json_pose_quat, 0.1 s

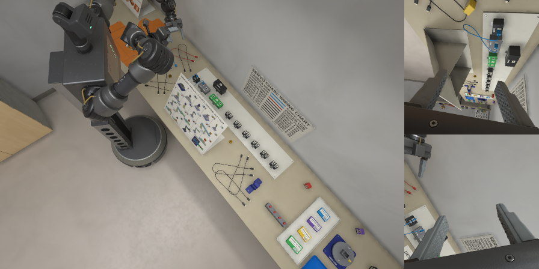R 447 128 1403, 69 58 -42, 52 0 85, 72. L 493 362 1115, 16 -65 -75, 97 25 0, 72. Base. Camera 405 -735 2284, 11 31 -94, 98 -17 6
{"right": {"position": [0.447, 0.128, 1.403], "rotation": [0.139, 0.483, 0.692, 0.518], "gripper": 0.072}, "left": {"position": [0.493, 0.362, 1.115], "rotation": [0.281, 0.571, 0.740, -0.220], "gripper": 0.072}, "base": [0.000, 0.000, 0.000]}

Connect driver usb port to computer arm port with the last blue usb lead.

{"right": {"position": [0.447, 0.128, 1.402]}, "left": {"position": [0.486, 0.376, 1.062], "rotation": [0.281, 0.570, 0.740, -0.218]}, "base": [0.000, 0.000, 0.001]}
